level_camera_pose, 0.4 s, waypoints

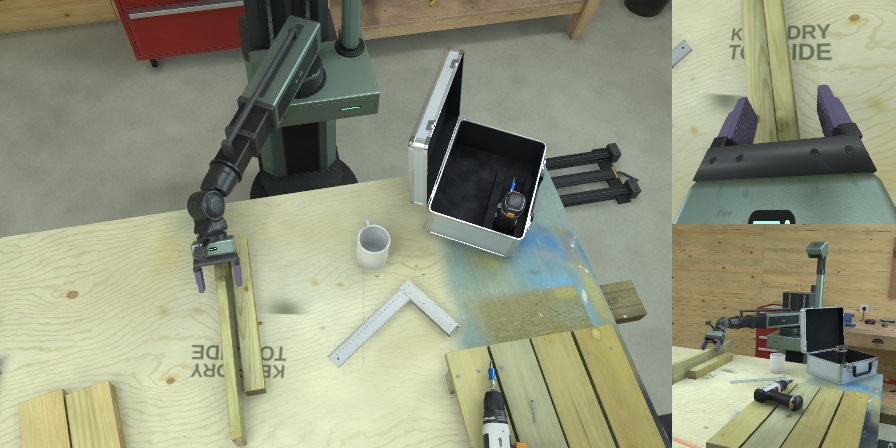R -262 1234 555, 15 62 -77, -98 0 -19, 75. Base. Camera 2155, 0 87 50, 100 -1 0
R435808389515562423402500481075 B500500500

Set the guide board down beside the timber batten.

R435804389
